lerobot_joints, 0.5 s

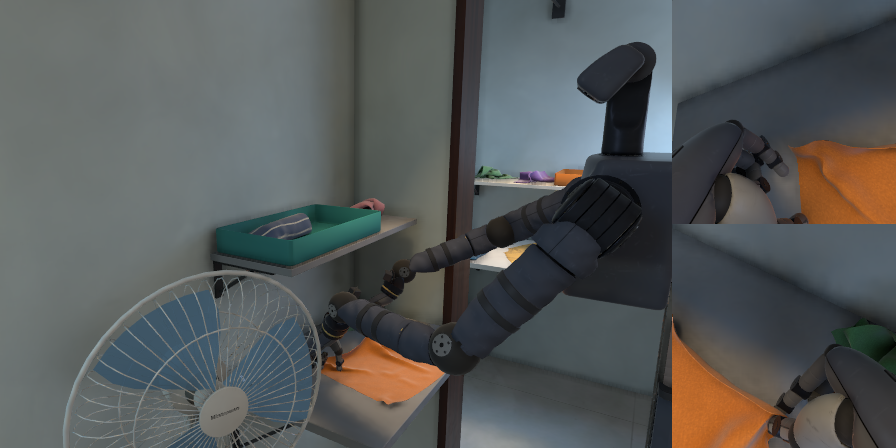R joints 59 22 -84 50 84 -33 22, 651 -98 788, -21 38 -90, 97 15 -16, 0, tips 14 40 125, 17 52 126, 6 45 63, -10 43 56, -22 42 51. L joints 35 13 -30 64 26 -60 32, 648 133 799, -13 -29 -95, -98 -10 16, 23, tips 15 -20 124, 15 -74 126, 6 -43 73, -10 -40 66, -21 -39 59. Torso joints 763. Base. Camera 19 1109 1419, 52 -83 -21, -85 -53 0
{"right_j1.pos": 58.6, "right_j2.pos": 22.1, "right_j3.pos": -83.9, "right_j4.pos": 50.4, "right_j5.pos": 84.4, "right_j6.pos": -33.2, "right_j7.pos": 22.4, "right_grip.pos": 0, "right_thumb_x.pos": 14.2, "right_thumb_y.pos": 40.0, "right_thumb_z.pos": 125.1, "right_index_x.pos": 17.1, "right_index_y.pos": 51.5, "right_index_z.pos": 125.7, "right_middle_x.pos": 6.0, "right_middle_y.pos": 44.8, "right_middle_z.pos": 62.9, "right_ring_x.pos": -10.1, "right_ring_y.pos": 43.5, "right_ring_z.pos": 55.7, "right_little_x.pos": -21.9, "right_little_y.pos": 41.8, "right_little_z.pos": 50.7, "left_j1.pos": 35.4, "left_j2.pos": 12.7, "left_j3.pos": -29.5, "left_j4.pos": 63.6, "left_j5.pos": 26.0, "left_j6.pos": -59.8, "left_j7.pos": 32.1, "left_grip.pos": 24, "left_thumb_x.pos": 14.9, "left_thumb_y.pos": -20.3, "left_thumb_z.pos": 124.2, "left_index_x.pos": 15.1, "left_index_y.pos": -73.9, "left_index_z.pos": 125.5, "left_middle_x.pos": 6.5, "left_middle_y.pos": -43.2, "left_middle_z.pos": 73.2, "left_ring_x.pos": -9.8, "left_ring_y.pos": -39.8, "left_ring_z.pos": 66.2, "left_little_x.pos": -21.5, "left_little_y.pos": -39.5, "left_little_z.pos": 59.1, "t1.pos": 762.6, "forward.pos": 0.0, "left.pos": 0.0, "turn_left.pos": 0.0}

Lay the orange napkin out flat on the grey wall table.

{"right_j1.pos": 58.6, "right_j2.pos": 22.1, "right_j3.pos": -83.9, "right_j4.pos": 50.4, "right_j5.pos": 84.4, "right_j6.pos": -33.2, "right_j7.pos": 22.4, "right_grip.pos": 0, "right_thumb_x.pos": 15.7, "right_thumb_y.pos": 53.1, "right_thumb_z.pos": 120.1, "right_index_x.pos": 19.1, "right_index_y.pos": 37.8, "right_index_z.pos": 120.2, "right_middle_x.pos": 6.0, "right_middle_y.pos": 44.3, "right_middle_z.pos": 63.2, "right_ring_x.pos": -10.2, "right_ring_y.pos": 43.1, "right_ring_z.pos": 55.7, "right_little_x.pos": -21.4, "right_little_y.pos": 41.6, "right_little_z.pos": 51.0, "left_j1.pos": 36.4, "left_j2.pos": 15.3, "left_j3.pos": -28.1, "left_j4.pos": 69.3, "left_j5.pos": 27.8, "left_j6.pos": -65.8, "left_j7.pos": 32.1, "left_grip.pos": 35, "left_thumb_x.pos": 14.9, "left_thumb_y.pos": -13.4, "left_thumb_z.pos": 124.2, "left_index_x.pos": 15.1, "left_index_y.pos": -80.6, "left_index_z.pos": 125.5, "left_middle_x.pos": 6.5, "left_middle_y.pos": -43.1, "left_middle_z.pos": 74.4, "left_ring_x.pos": -9.8, "left_ring_y.pos": -39.8, "left_ring_z.pos": 66.3, "left_little_x.pos": -21.2, "left_little_y.pos": -39.4, "left_little_z.pos": 58.5, "t1.pos": 762.6, "forward.pos": -0.1, "left.pos": 0.0, "turn_left.pos": 0.0}
